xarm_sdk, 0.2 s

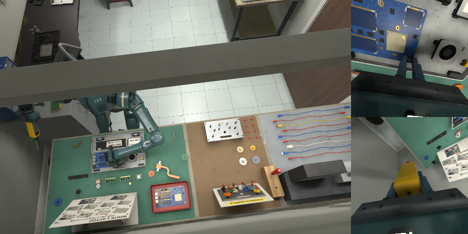R 336 -288 350, 58 -8 -81, 14 99 0, 42. L 415 170 29, 0 0 -100, -26 97 0, 14. Base. Camera 659 643 1529, -39 -9 -92, -14 99 -3
right.set_servo_cartesian([336.2, -288.5, 350.0, 179.7, 35.6, 171.8])
right.set_gripper_position(323)
left.set_servo_cartesian([415.2, 169.7, 28.9, 180.0, 0.1, -165.1])
left.set_gripper_position(109)
base.move(0.0, 0.0, 0.0)

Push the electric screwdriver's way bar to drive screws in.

right.set_servo_cartesian([342.7, -269.5, 342.5, 176.7, 32.9, 171.6])
right.set_gripper_position(247)
left.set_servo_cartesian([416.1, 168.5, 42.4, 180.3, 0.0, -165.4])
